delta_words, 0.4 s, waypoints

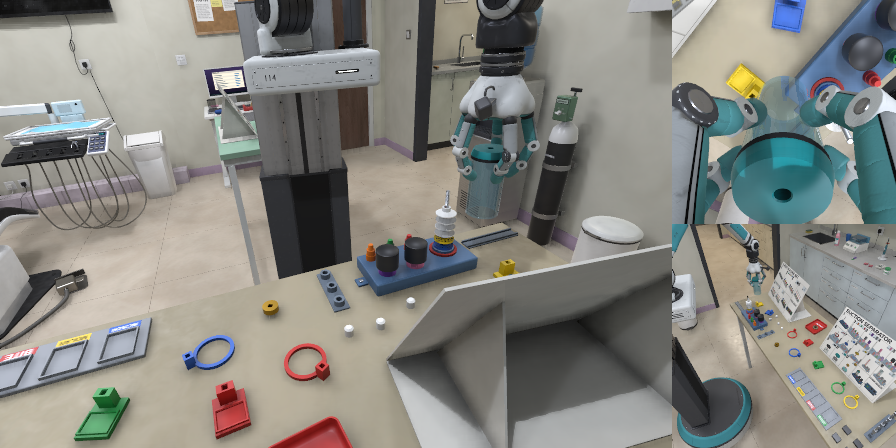R 241 220 561, 1 100 -1, -7 1 100, 49, tips 0 -32 146, 30 -10 146, 19 26 146, -19 26 145, -31 -10 146. Base. Camera 1319, -3 48 88, 100 7 0

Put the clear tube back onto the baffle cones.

R left 40 up 26 away 72 cw 2 close 15t500514494i480507490m489484490r512483490l520507491 B501499500
